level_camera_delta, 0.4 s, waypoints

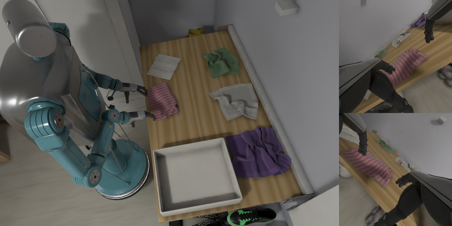R -256 1063 637, 11 99 11, 94 -14 30, 96, tips 16 -12 123, 21 106 124, 4 106 125. L -306 1062 801, 15 99 -2, -95 13 -30, 96, tips 15 12 123, 21 -106 124, 4 -106 125. Base. Camera 1915, -9 84 54, 99 11 0

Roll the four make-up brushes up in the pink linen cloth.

Rt500500500i500501500m500500500 L500500500t500499500i500500500m500500500 B529527500
